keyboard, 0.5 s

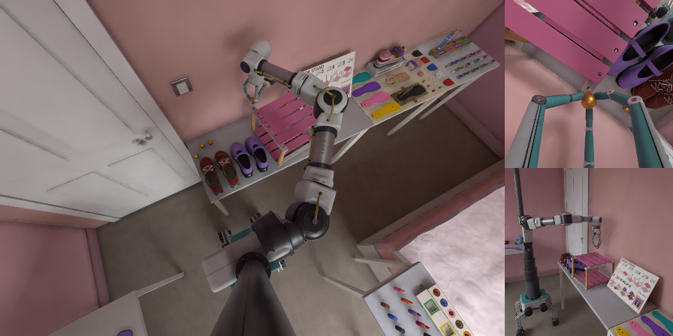R 5 872 731, -8 100 3, -81 -5 -59, 25, tips 0 -18 199, 16 9 199, -17 11 199. Base. Camera 1168, 0 93 36, 100 0 0

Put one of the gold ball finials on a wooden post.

> a1 f8 x15
